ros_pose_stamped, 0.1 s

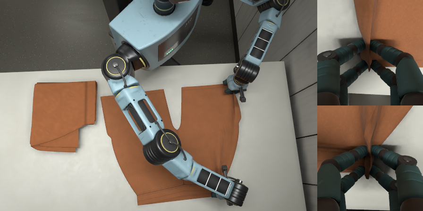R 612 -260 16, 0 0 -100, 65 76 0, 1, tips 18 -10 130, 19 7 131, -19 3 131, -19 -15 130. L 375 99 17, 0 0 -100, -65 -76 0, 1, tips 18 4 130, 19 -13 130, -19 -9 130, -19 7 131. Base. Camera 366 -366 1188, -15 16 -98, 74 67 0
right_pose: {position: {x: 0.6119, y: -0.2599, z: 0.0163}, orientation: {x: 0.349, y: 0.937, z: 0.001, w: 0.002}}
right_gripper: {position: 0.0009}
right_thumb: {thumb_x: 0.0184, thumb_y: -0.0098, thumb_z: 0.1298}
right_index: {index_x: 0.0186, index_y: 0.0073, index_z: 0.1313}
right_middle: {middle_x: -0.0186, middle_y: 0.0032, middle_z: 0.1310}
right_ring: {ring_x: -0.0186, ring_y: -0.0150, ring_z: 0.1300}
left_pose: {position: {x: 0.3755, y: 0.0990, z: 0.0173}, orientation: {x: -0.937, y: 0.349, z: -0.002, w: 0.000}}
left_gripper: {position: 0.0006}
left_thumb: {thumb_x: 0.0184, thumb_y: 0.0040, thumb_z: 0.1300}
left_index: {index_x: 0.0186, index_y: -0.0128, index_z: 0.1303}
left_middle: {middle_x: -0.0186, middle_y: -0.0092, middle_z: 0.1305}
left_ring: {ring_x: -0.0186, ring_y: 0.0068, ring_z: 0.1314}
base: {forward: 0.0000, left: 0.0000, turn_left: 0.000}

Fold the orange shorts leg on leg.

right_pose: {position: {x: 0.6126, y: -0.2605, z: 0.0165}, orientation: {x: 0.349, y: 0.937, z: 0.009, w: 0.005}}
right_gripper: {position: 0.0000}
right_thumb: {thumb_x: 0.0185, thumb_y: 0.0131, thumb_z: 0.1166}
right_index: {index_x: 0.0186, index_y: -0.0281, index_z: 0.1046}
right_middle: {middle_x: -0.0186, middle_y: -0.0299, middle_z: 0.1042}
right_ring: {ring_x: -0.0186, ring_y: 0.0188, ring_z: 0.1094}
left_pose: {position: {x: 0.3757, y: 0.0997, z: 0.0218}, orientation: {x: -0.937, y: 0.348, z: 0.000, w: 0.001}}
left_gripper: {position: 0.0000}
left_thumb: {thumb_x: 0.0185, thumb_y: -0.0188, thumb_z: 0.1150}
left_index: {index_x: 0.0186, index_y: 0.0210, index_z: 0.1080}
left_middle: {middle_x: -0.0186, middle_y: 0.0255, middle_z: 0.1063}
left_ring: {ring_x: -0.0186, ring_y: -0.0271, ring_z: 0.1052}
base: {forward: 0.0000, left: 0.0001, turn_left: 0.000}
